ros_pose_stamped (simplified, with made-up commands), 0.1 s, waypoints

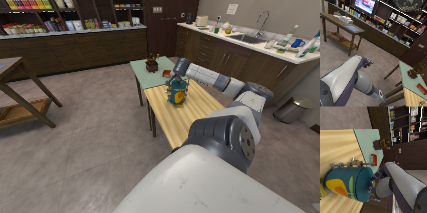R 401 -659 187, -17 -55 -81, 95 -32 2, 9, tips 15 30 124, 15 62 125, 6 45 63, -10 43 56, -22 42 51. L 607 93 427, 10 -86 -50, -99 -14 4, 96, tips 15 12 123, 21 -106 124, 4 -106 125, -13 -107 122, -28 -104 102. Base. Head -52 45. Camera 100 -64 594, 44 -55 -71, -78 -62 0
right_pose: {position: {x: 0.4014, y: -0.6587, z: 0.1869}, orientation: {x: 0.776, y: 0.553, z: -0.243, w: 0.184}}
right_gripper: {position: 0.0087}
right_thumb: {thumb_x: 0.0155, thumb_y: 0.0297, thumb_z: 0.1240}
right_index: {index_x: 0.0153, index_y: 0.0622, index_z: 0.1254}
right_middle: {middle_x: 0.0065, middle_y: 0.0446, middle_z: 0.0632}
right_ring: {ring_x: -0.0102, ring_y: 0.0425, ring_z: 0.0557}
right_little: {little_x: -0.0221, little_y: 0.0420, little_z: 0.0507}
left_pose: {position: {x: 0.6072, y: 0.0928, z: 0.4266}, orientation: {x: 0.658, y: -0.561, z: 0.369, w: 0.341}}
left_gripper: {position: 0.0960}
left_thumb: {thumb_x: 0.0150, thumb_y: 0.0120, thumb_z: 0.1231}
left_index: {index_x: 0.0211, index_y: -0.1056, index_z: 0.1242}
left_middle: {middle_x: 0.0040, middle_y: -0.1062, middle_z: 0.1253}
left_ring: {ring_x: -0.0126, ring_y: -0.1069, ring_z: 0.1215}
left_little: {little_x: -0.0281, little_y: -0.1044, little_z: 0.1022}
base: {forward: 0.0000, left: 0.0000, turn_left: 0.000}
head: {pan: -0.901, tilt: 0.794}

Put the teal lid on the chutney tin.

right_pose: {position: {x: 0.4015, y: -0.6585, z: 0.1840}, orientation: {x: 0.776, y: 0.553, z: -0.242, w: 0.184}}
right_gripper: {position: 0.0000}
right_thumb: {thumb_x: 0.0173, thumb_y: 0.0484, thumb_z: 0.1181}
right_index: {index_x: 0.0183, index_y: 0.0442, index_z: 0.1183}
right_middle: {middle_x: 0.0064, middle_y: 0.0446, middle_z: 0.0631}
right_ring: {ring_x: -0.0106, ring_y: 0.0421, ring_z: 0.0562}
right_little: {little_x: -0.0217, little_y: 0.0420, little_z: 0.0507}
left_pose: {position: {x: 0.6070, y: 0.0930, z: 0.4265}, orientation: {x: 0.658, y: -0.561, z: 0.369, w: 0.341}}
base: {forward: 0.0001, left: 0.0003, turn_left: 0.000}
